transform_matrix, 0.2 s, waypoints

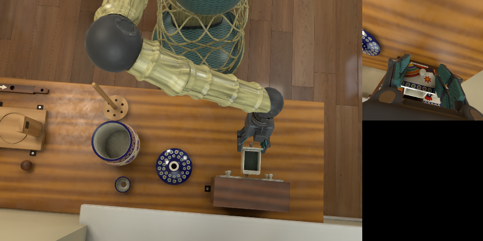R 696 90 147, 43 -6 -90, 14 99 0, 67. Base. Camera 793 -162 1291, -17 2 -99, 7 100 0
matrix: -0.894 0.141 0.425 0.696 0.129 0.990 -0.058 0.090 -0.429 0.003 -0.903 0.147; gripper: 0.067
base: 0.000 0.000 0.000

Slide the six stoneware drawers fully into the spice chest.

matrix: -0.895 0.136 0.425 0.720 0.123 0.991 -0.058 0.088 -0.429 0.000 -0.903 0.148; gripper: 0.057
